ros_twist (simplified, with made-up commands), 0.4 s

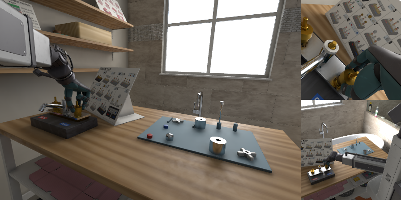R 541 441 94, -1 1 -100, 96 29 -1, 29, tips 15 24 122, 25 68 124, 5 68 122, -7 29 65, -16 31 57. Base. Camera 201 -141 273, 83 52 -22, 54 -84 3

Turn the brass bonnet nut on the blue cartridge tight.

twist: {linear: {x: 0.001, y: 0.000, z: 0.000}, angular: {x: -0.01, y: 0.00, z: -1.90}}
gripper: {position: 0.014}
thumb: {thumb_x: 0.000, thumb_y: 0.000, thumb_z: 0.000}
index: {index_x: 0.000, index_y: 0.000, index_z: 0.000}
middle: {middle_x: 0.000, middle_y: 0.000, middle_z: 0.000}
ring: {ring_x: 0.000, ring_y: 0.000, ring_z: 0.000}
little: {little_x: 0.000, little_y: 0.000, little_z: 0.000}
cmd_vel: {linear: {x: 0.000, y: 0.000}, angular: {z: 0.000}}
